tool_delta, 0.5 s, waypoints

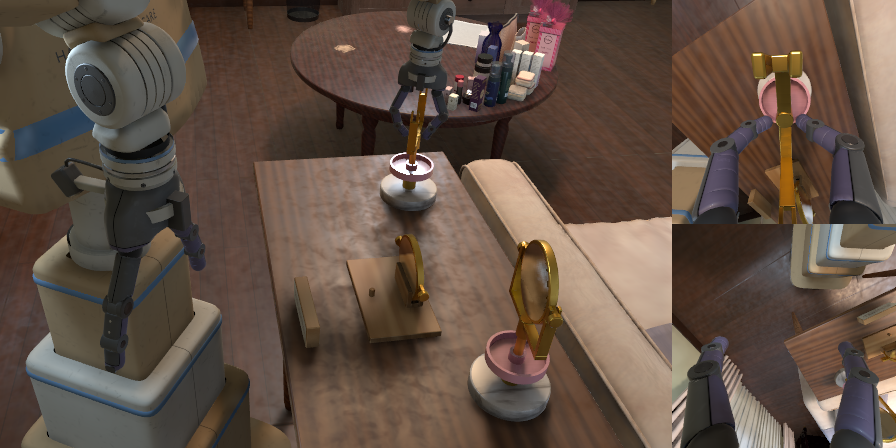R -150 454 484, 0 100 0, 34 0 94, 126, tips 0 -74 146, 0 74 147. L 188 638 1202, 0 100 0, 97 0 -23, 27, tips 0 22 146, 0 -21 147. Base. Camera 791, 3 59 81, 100 -5 0

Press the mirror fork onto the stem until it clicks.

R500500500500500500500i500500500 L500500507500500500490t500495500i500506500 B500500500
